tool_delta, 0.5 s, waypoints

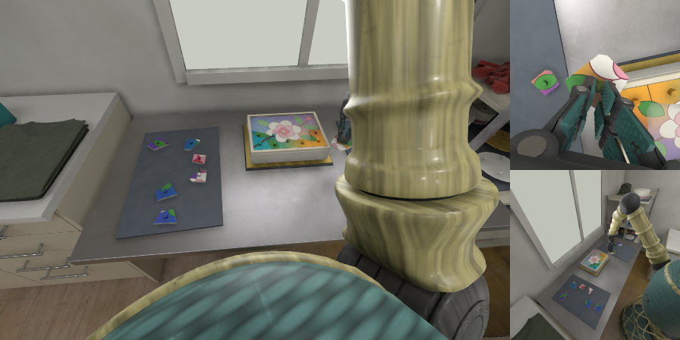R 314 501 580, 2 100 0, -91 2 41, 11. Base. Head -32 50. Camera 1430, 0 77 64, 100 0 0

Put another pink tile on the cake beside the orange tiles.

R459632507499500571498 B500500501
